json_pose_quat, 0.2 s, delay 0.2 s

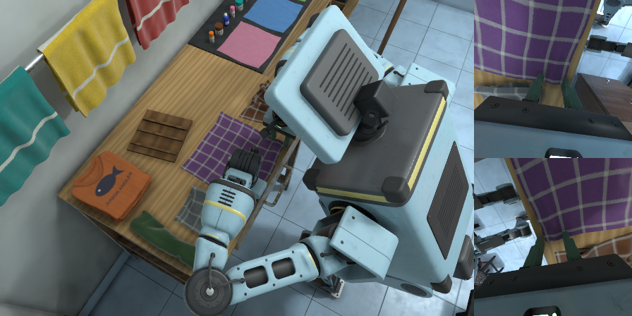R 383 -18 826, -1 0 -100, 100 0 -1, 36. L 383 210 825, 1 0 -100, -100 0 -1, 36. Base. Camera 180 563 1811, 26 -40 -88, -86 -51 -2
{"right": {"position": [0.383, -0.018, 0.826], "rotation": [0.003, -0.707, -0.707, 0.002], "gripper": 0.036}, "left": {"position": [0.383, 0.210, 0.825], "rotation": [0.002, -0.706, 0.709, -0.005], "gripper": 0.036}, "base": [0.000, 0.000, 0.000]}

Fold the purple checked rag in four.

{"right": {"position": [0.408, -0.017, 0.855], "gripper": 0.046}, "left": {"position": [0.407, 0.211, 0.856], "rotation": [-0.001, -0.706, 0.708, -0.002], "gripper": 0.046}}
